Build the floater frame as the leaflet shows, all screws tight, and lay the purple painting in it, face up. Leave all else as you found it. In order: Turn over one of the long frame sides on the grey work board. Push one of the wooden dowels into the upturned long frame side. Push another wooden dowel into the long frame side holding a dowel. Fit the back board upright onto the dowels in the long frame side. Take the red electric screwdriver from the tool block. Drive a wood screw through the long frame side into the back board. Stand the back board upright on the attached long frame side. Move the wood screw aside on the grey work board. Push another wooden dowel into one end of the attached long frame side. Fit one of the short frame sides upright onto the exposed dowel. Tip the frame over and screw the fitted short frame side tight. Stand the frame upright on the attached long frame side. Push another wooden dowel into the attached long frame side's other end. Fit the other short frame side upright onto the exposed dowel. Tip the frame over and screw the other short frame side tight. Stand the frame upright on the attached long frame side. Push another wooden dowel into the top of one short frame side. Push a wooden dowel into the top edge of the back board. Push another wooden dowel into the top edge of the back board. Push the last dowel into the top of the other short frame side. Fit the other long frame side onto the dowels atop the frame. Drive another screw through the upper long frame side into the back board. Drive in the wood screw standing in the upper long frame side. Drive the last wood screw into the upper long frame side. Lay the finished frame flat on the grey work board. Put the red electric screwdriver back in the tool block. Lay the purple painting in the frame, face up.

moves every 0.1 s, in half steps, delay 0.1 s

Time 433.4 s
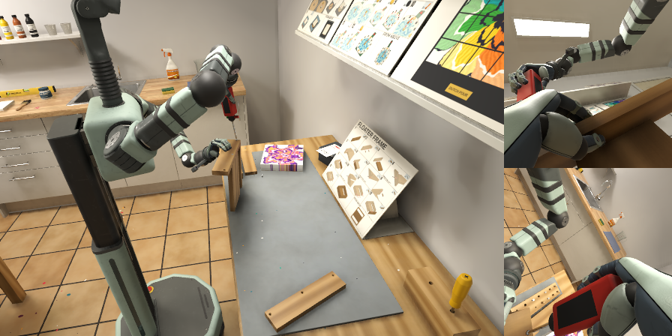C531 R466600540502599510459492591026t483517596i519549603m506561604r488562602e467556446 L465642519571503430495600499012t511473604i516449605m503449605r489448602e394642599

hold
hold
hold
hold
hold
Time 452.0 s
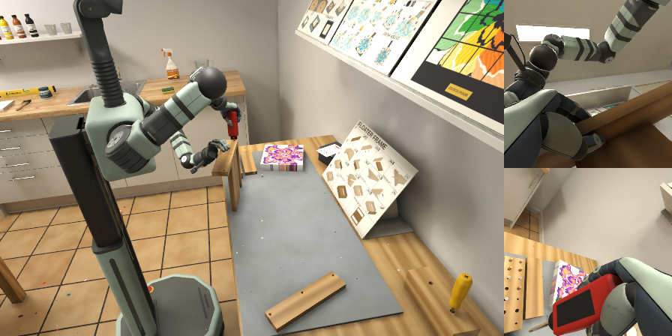C531 R469626555506599511560487579026t484517597i519550603m505562605r488562602e465559468 L463643518571501430499600499012t511474604i514450604m502449605r488448602e394642599

R498470496500484500500
R498452496502476499500
R500440496503470501500e510496463
R500434496501466502500e510498463
R498434496501464502500
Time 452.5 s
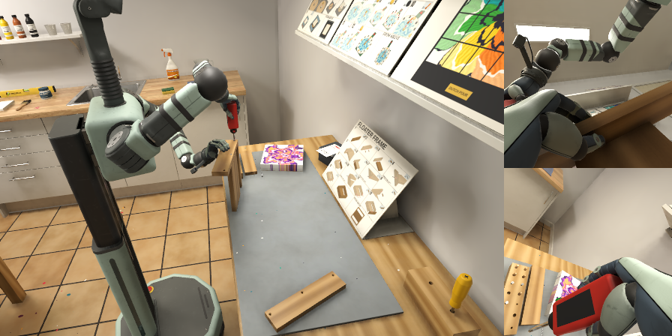C531 R469616555503599513545487589026t484517597i518550603m505562605r488562602e466558461 L463643518571501430499600499012t511474604i514450604m502449605r488448602e394642599

R496434497500464500500
R496432497500464500500
R498434496501464502500
R499436494501464502500
R500446484501464502500
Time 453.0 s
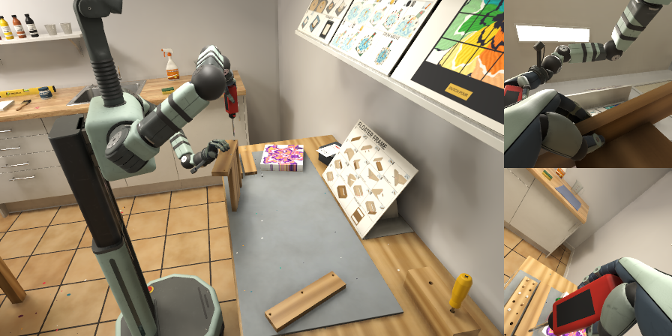C531 R469600555498599513514487598026t484517597i518550603m505562605r488562602e466555455 L463643518571501430499600499012t511474604i514450604m502449605r488448602e394642599

R499458473501464502500
R501474459501466502500
R501484447500466500500
R501494443500468500500
R500500445501470502500
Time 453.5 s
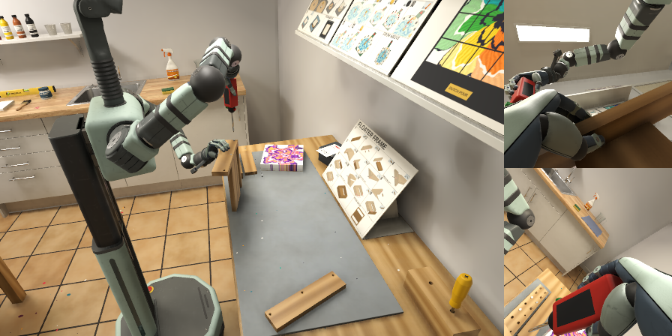C531 R469592546493599512482487598026t484517597i518550603m505562605r488562602e466554449 L463643518571501430499600499012t511474604i514450604m502449605r488448602e394642599

R499506460501480502500
R497510481500490500500e510514493
R495506496 Lt505466482r501505498
R496502500
hold
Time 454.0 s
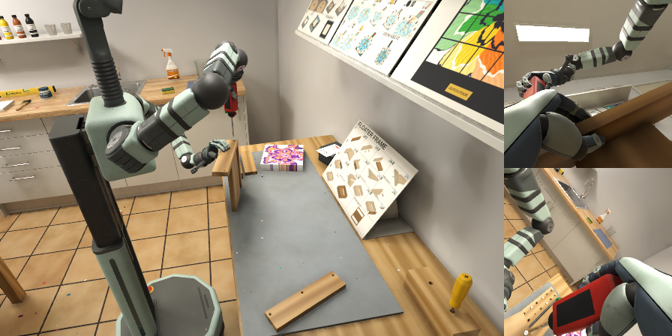C531 R469594540491599512470486595026t484517597i518550603m505562605r488562602e468557444 L463643518571501430499600499012t510474604i514450604m502449605r488449602e394642599

hold
hold
R496504497501502497500
R495510498503502496500
R495512498503500496500
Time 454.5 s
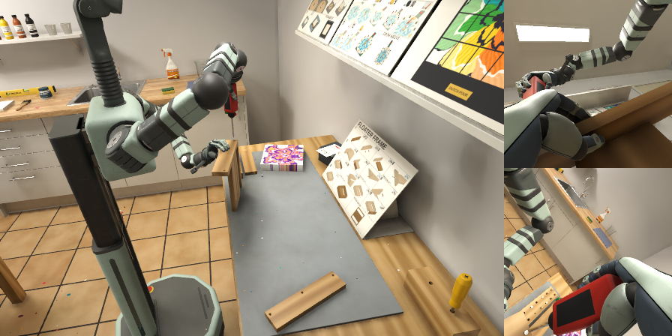C531 R469595540492599512471486595026t484517597i518550603m505562605r488562602e468557443 L463643518571501430499600499012t510474604i514450604m502449605r488449602e394642599

R496508497
hold
hold
hold
R496498497
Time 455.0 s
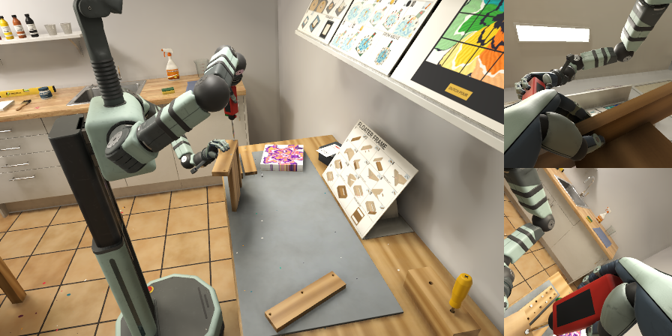C531 R469597540492599513471486595026t484517597i518550603m505562605r488562602e469558443 L463643518571501430499600499012t510474604i514450604m502449605r488449602e394642599

R496504497
R496510497t526547482r502490497
R499512498
R499514498
R498518496
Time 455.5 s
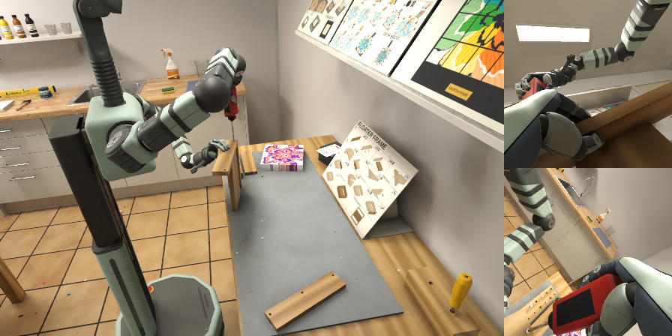C531 R469598540493599513471485594027t484517597i518551603m505562605r487561602e469559442 L463643519572501430499600499012t510474604i514450604m502449605r488449602e394642599

R498518496
R498520496
R498522496
hold
R500524496t531549478i498480489m499483494r503492498
